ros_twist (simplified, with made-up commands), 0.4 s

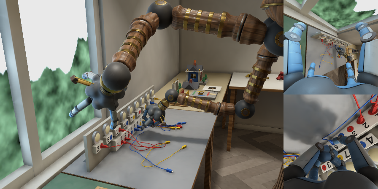R 784 -173 64, 64 4 -76, 76 5 64, 0, tips 0 19 150, 23 -1 177, 0 -24 110, -29 -3 177. L 704 455 439, 61 -61 -51, 56 -13 82, 195, tips 0 110 179, 110 0 179, 0 -110 179, -110 0 179. Base. Camera 186 1276 747, 37 -88 -29, -93 -38 -3

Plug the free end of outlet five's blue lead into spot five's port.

right_twist: {linear: {x: -0.113, y: 0.118, z: 0.016}, angular: {x: 0.00, y: 0.00, z: 1.04}}
right_gripper: {position: 0.000}
right_thumb: {thumb_x: 0.000, thumb_y: -0.001, thumb_z: 0.005}
right_index: {index_x: -0.001, index_y: 0.002, index_z: 0.003}
right_middle: {middle_x: 0.000, middle_y: 0.000, middle_z: 0.000}
right_ring: {ring_x: 0.008, ring_y: 0.003, ring_z: 0.002}
left_twist: {linear: {x: 0.000, y: 0.000, z: 0.000}, angular: {x: 0.00, y: 0.00, z: 0.00}}
left_gripper: {position: 0.195}
left_thumb: {thumb_x: 0.000, thumb_y: 0.000, thumb_z: 0.000}
left_index: {index_x: 0.000, index_y: 0.000, index_z: 0.000}
left_middle: {middle_x: 0.000, middle_y: 0.000, middle_z: 0.000}
left_ring: {ring_x: 0.000, ring_y: 0.000, ring_z: 0.000}
cmd_vel: {linear: {x: 0.000, y: 0.000}, angular: {z: 0.000}}
